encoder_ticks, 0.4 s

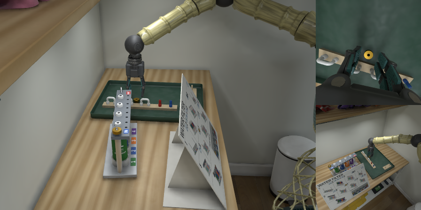R joints 112 39 45 76 -64 -65 119, 887 -370 860, 0 1 -100, -100 7 0, 48. Torso joints 598. Base. Camera 814 1047 1557, -2 -88 -48, -100 2 0
3320,2490,2555,2918,1322,1308,3399,48,598,0,0,2048

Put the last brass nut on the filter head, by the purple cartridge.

3316,2489,2551,2919,1321,1316,3400,48,598,0,0,2048
